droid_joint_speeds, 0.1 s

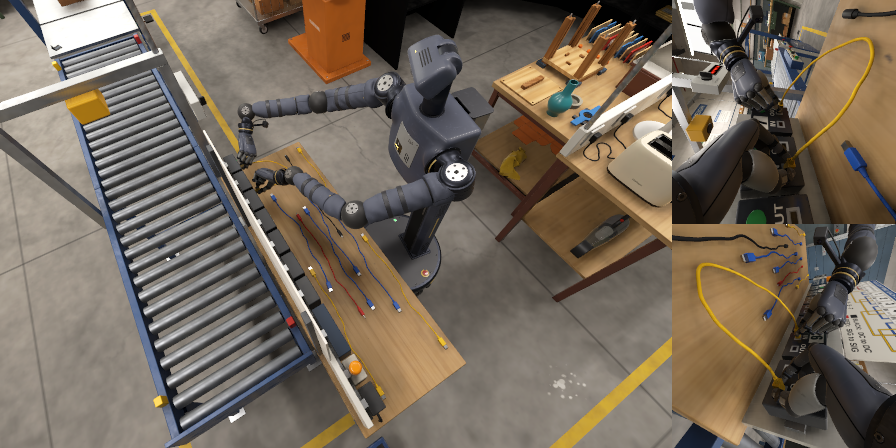R joints 53 40 -31 47 99 -77 -130, 682 -362 92, 63 16 -76, -21 98 2, 1, tips 17 36 124, 16 60 126, 6 45 63, -10 43 56, -22 42 51. L joints 73 -7 -94 60 26 -32 12, 650 -213 93, 67 2 -74, -21 96 -17, 3, tips 13 -32 125, 16 -56 126, 7 -45 62, -10 -43 56, -22 -42 51. Torso joints 768. Base. Camera 630 673 1227, -17 -46 -87, -93 37 -2

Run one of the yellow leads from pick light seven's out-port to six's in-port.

[-0.08, 0.06, 0.03, 0.14, 0.02, 0.01, 0.05, 1.00, 0.000, 0.000, 0.000, 0.000, 0.000, 0.000, 0.000, 0.000, 0.000, 0.000, 0.000, 0.000, 0.000, 0.000, 0.000, -0.01, 0.00, 0.01, 0.05, -0.02, -0.03, 0.02, 1.00, 0.000, 0.000, 0.000, 0.000, 0.000, 0.000, 0.000, 0.000, 0.000, 0.000, 0.000, 0.000, 0.000, 0.000, 0.000, 0.000, 0.000, 0.000, 0.00]
